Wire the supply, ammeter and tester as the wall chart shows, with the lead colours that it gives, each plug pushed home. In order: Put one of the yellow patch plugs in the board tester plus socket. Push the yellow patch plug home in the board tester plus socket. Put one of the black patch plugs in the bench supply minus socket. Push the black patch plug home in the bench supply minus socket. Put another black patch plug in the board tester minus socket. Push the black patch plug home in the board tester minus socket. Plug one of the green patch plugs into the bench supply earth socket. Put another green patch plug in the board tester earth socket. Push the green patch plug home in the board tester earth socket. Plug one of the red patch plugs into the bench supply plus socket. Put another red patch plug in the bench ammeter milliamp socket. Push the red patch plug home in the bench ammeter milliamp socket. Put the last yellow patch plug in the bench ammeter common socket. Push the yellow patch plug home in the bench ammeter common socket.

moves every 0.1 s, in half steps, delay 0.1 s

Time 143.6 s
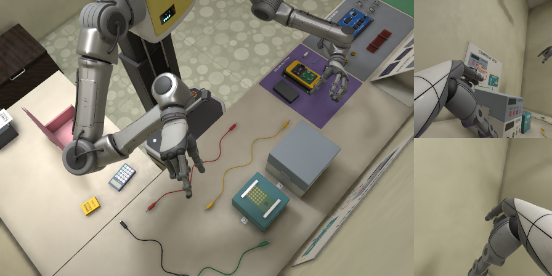C565 R482687308535564432484433428073t509490633i517612634m506547580r489543571e394714337 L587766415436530430462567564104t509510633i525388635m506387635r489387631e541746509

R550624543516458566500e490456483
R528624541516462562500e489458485
R511620537517468558500e487460485
R495612534517472554500e489460487
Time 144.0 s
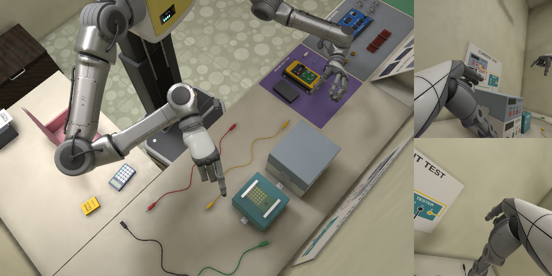C565 R490714317516583447533445423073t509490633i517612634m506547580r489543571e392706334 L587766415436530430462567564104t509510633i525388635m506387635r489387631e541746509

R481604530517476550500e489460487
R471594527516478546500e487464489
R464584523514482540500e491470493
R462574521513486535500e493474493
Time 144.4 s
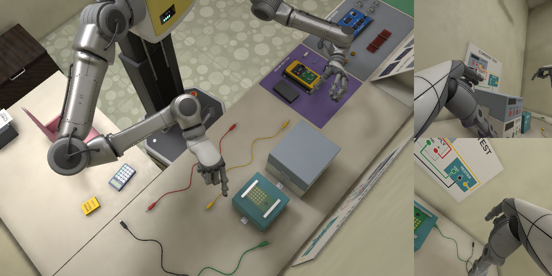C565 R485737323493590457561470427073t509490633i517612634m506547580r489543571e390699331 L587766415436530430462567564104t509510633i525388635m506387635r489387631e541746509

R462562519513490531500e495478493
R464552517512490525500e494484497
R467542513510492521500e494484497
R471532509506494517500e498486498
